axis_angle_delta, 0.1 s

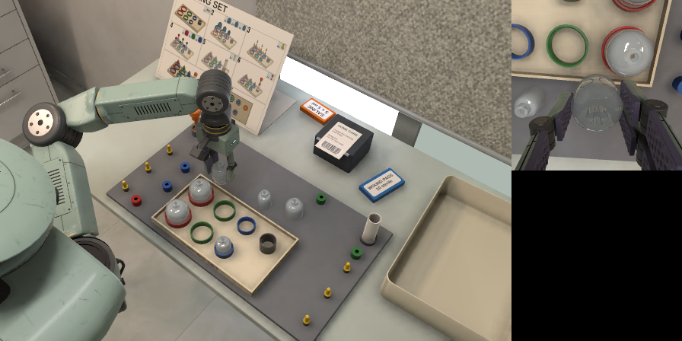R 632 0 125, 1 0 -100, -3 100 0, 44. Base. Camera 59 -514 1044, 52 37 -77, 59 -81 0

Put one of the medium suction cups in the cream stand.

position: -3.4 -3.1 -1.0; rotation: -0.30 0.47 -0.83 1.3; gripper: 3.9
base: 0.0 0.0 0.0
